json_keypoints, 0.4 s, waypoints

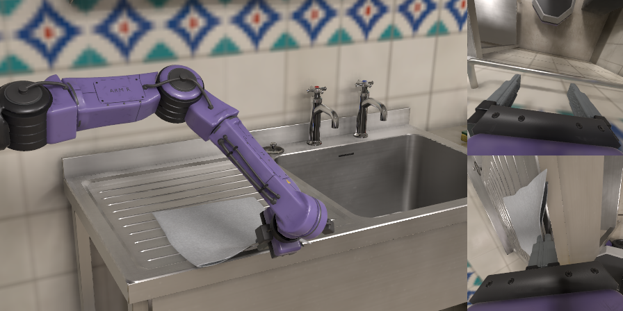R 17 -698 34, 76 -5 -64, -64 3 -76, 3. L 552 -6 351, 0 0 -100, 0 100 0, 94. Camera -1068 -110 683, 85 -40 -34, -43 -90 0
{"right": {"points": [-74.8, -692.3, 111.6, 24.1, -698.2, 43.1, 9.4, -697.5, 25.6]}, "left": {"points": [551.6, -6.1, 470.9, 551.8, 51.0, 350.9, 551.7, -63.0, 350.8]}}

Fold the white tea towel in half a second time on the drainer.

{"right": {"points": [-57.9, -692.3, 134.8, 29.3, -697.2, 51.9, 14.4, -696.4, 38.6]}, "left": {"points": [552.6, -5.5, 470.6, 552.6, 51.5, 350.6, 552.6, -62.5, 350.6]}}
